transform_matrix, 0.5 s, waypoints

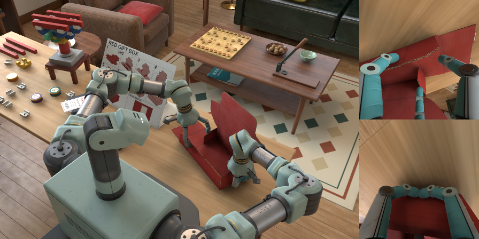R 540 -94 754, 15 -1 -99, -61 78 -10, 11, tips 0 -8 132, 4 5 132, -23 13 132. L 589 167 807, 15 -19 -97, 23 96 -15, 99, tips 0 53 147, 50 -26 147, -55 -30 147. Base. Camera -249 -412 1806, 59 46 -67, 62 -79 0
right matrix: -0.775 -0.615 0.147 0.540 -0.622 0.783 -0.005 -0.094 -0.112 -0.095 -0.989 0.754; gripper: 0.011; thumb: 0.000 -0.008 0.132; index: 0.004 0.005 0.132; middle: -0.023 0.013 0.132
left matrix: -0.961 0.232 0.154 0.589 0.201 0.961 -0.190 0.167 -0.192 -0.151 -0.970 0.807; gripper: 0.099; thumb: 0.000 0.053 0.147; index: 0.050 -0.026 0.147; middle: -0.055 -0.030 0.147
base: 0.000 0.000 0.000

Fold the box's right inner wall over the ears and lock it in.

right matrix: -0.775 -0.614 0.146 0.541 -0.622 0.783 -0.006 -0.094 -0.111 -0.095 -0.989 0.754; gripper: 0.007; thumb: 0.000 -0.007 0.131; index: 0.001 0.003 0.130; middle: -0.022 0.012 0.132
left matrix: -0.965 0.225 0.137 0.589 0.200 0.964 -0.176 0.168 -0.171 -0.142 -0.975 0.801; gripper: 0.112; thumb: 0.000 0.064 0.146; index: 0.055 -0.032 0.146; middle: -0.056 -0.033 0.147
